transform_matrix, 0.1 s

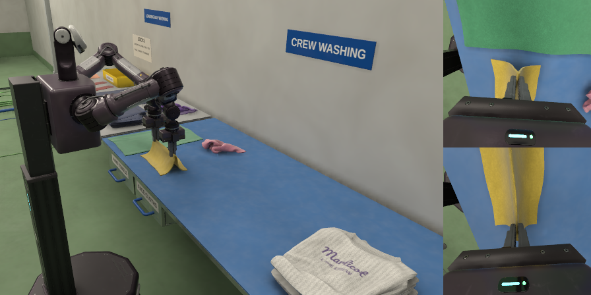R 444 -126 909, 0 0 -100, 100 -6 0, 5. L 458 85 909, -1 0 -100, 100 -6 -1, 6. Base. Camera -291 -1575 1629, 53 75 -39, 82 -57 2
right matrix: 0.064 0.998 -0.003 0.444 0.998 -0.064 0.004 -0.126 0.004 -0.003 -1.000 0.909; gripper: 0.005
left matrix: 0.064 0.998 -0.007 0.458 0.998 -0.064 -0.004 0.085 -0.005 -0.007 -1.000 0.909; gripper: 0.006
base: 0.000 0.000 0.000

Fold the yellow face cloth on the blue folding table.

right matrix: 0.055 0.998 -0.004 0.455 0.998 -0.055 0.006 -0.127 0.006 -0.004 -1.000 0.934; gripper: 0.004
left matrix: 0.058 0.998 -0.008 0.466 0.998 -0.058 -0.004 0.085 -0.004 -0.008 -1.000 0.934; gripper: 0.007
